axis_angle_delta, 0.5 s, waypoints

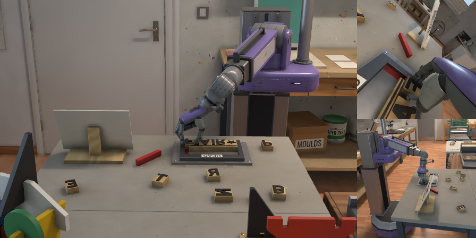R 525 -320 38, -2 -1 -100, 3 -100 1, 33, tips 16 24 122, 24 71 123, 7 71 123, -7 29 65, -16 31 57. Base. Camera 2043 -265 673, -94 -6 -34, -6 100 0

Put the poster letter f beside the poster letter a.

position: 0.0 -0.2 0.5; rotation: 1.00 -0.06 0.04 11.6; gripper: 3.4; thumb: 0.0 0.0 0.0; index: 0.0 0.1 0.0; middle: 0.0 0.2 0.0; ring: 0.0 0.0 -0.1; little: 0.0 0.0 0.1
base: 0.0 0.0 0.0
